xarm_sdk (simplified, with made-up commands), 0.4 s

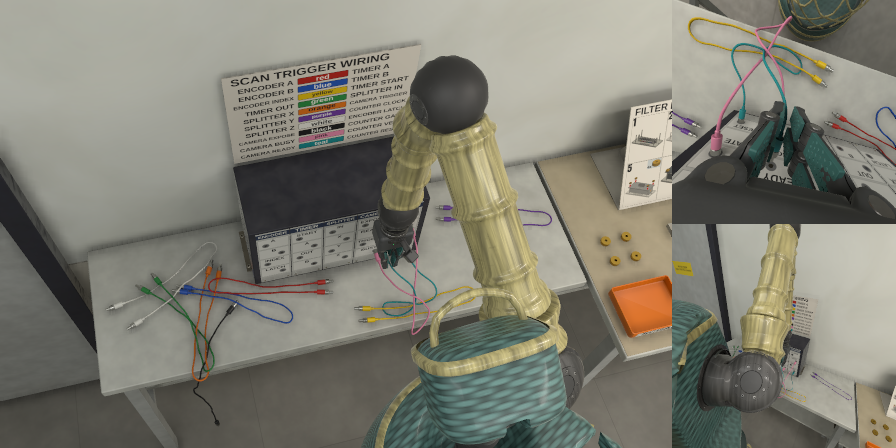R 508 -314 160, 2 -1 -100, 44 90 0, 11. Base. Camera 11 339 1729, 36 -34 -87, -65 -76 3
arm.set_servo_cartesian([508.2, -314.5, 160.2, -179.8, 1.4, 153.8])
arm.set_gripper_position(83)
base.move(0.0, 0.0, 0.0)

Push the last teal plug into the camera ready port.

arm.set_servo_cartesian([513.5, -316.3, 158.7, -180.3, 0.3, 155.2])
arm.set_gripper_position(0)
base.move(0.2, 0.0, 0.0)
